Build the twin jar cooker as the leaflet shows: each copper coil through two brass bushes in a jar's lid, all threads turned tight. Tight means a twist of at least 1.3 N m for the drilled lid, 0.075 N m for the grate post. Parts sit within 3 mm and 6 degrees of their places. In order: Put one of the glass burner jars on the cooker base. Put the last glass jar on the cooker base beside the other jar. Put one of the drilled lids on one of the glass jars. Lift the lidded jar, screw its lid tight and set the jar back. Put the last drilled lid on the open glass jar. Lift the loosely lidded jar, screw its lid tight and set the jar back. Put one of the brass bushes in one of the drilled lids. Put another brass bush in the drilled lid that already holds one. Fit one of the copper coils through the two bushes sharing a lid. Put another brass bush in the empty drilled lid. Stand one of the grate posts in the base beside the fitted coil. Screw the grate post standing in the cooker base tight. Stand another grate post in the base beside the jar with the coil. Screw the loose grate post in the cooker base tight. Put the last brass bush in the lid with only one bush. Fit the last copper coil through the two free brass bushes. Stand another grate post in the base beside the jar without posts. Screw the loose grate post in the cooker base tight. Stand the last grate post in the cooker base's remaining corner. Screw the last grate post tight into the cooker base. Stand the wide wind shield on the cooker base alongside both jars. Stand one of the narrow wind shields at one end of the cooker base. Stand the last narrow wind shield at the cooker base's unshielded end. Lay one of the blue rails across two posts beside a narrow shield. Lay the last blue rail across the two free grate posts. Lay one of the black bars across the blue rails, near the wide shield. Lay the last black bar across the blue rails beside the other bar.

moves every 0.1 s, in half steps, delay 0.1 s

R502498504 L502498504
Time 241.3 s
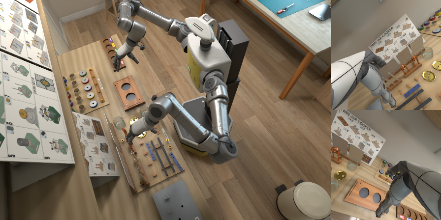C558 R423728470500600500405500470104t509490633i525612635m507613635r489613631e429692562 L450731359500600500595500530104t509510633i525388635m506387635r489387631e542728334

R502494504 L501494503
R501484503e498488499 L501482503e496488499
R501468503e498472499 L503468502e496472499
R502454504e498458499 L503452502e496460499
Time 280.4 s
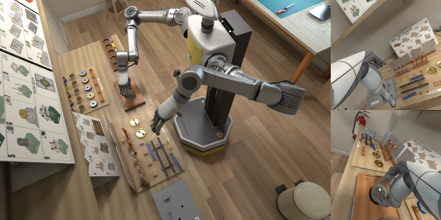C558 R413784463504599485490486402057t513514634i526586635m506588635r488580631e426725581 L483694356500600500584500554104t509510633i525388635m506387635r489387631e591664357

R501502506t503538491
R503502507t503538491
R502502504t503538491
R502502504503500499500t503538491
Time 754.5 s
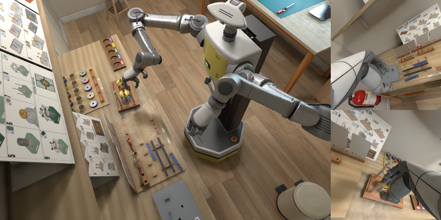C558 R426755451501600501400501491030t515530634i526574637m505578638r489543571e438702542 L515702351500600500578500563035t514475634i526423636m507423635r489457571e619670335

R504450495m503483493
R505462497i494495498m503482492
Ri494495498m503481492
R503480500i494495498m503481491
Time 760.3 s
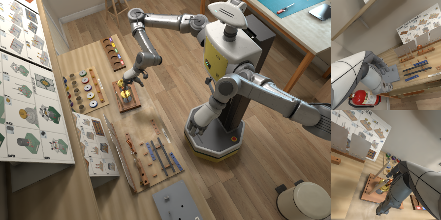C558 R426755451500600500400500491063t510495634i517603637m507547580r489543571e438703542 L516702350500600500577500563035t514475634i526423636m507423635r489457571e619670335

R503454503t502510500
R502462501t502510500i500499498
R500474503t501505500i500497499
Rt501504500i500495500
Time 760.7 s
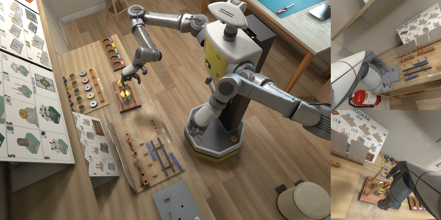C558 R426747451500600500400500491047t512509634i517598635m507547580r489543571e439698542 L516702350500600500577500563035t514475634i526423636m507423635r489457571e619669335

Ri499495500
Ri499494500
Rt500504500i500495500
Rt500499500i500499500
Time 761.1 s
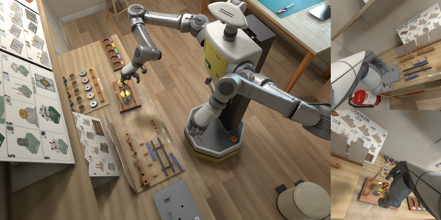C558 R426745451500600500400500491039t512513634i516590635m507547580r489543571e439697542 L516702350500600500577500563035t514475634i526423636m507423635r489457571e619670335

Rt499500500i501498500 B500502503
Rt500508499i501490499m500500498r500500498 B502510511
Rt500498500i500499500m500499500r499500500 B504522524
Rt500498500m500500501r500500501 B505535539
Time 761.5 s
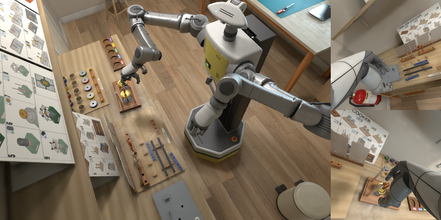C558 R427746447500600500401500489032t513517634i517583635m507547579r489543570e438697534 L519701348500600500576500565035t514475634i526423636m507423635r489457571e624670333

Ri499505500m500500501r500500501 B506546552
Rt500499500i500502500 B507555561
B508561569
B508565574
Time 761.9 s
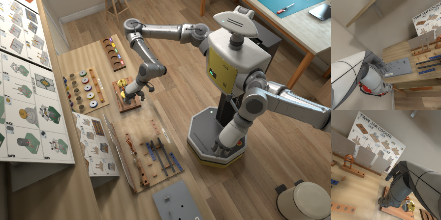C558 R440746404500600500403500474038t513513634i516588635m507547580r489543571e437697489 L545702321500600500565500576035t514475634i526423636m507423635r489457571e654669323

B508567575
B508566574
B507562570
B507555562
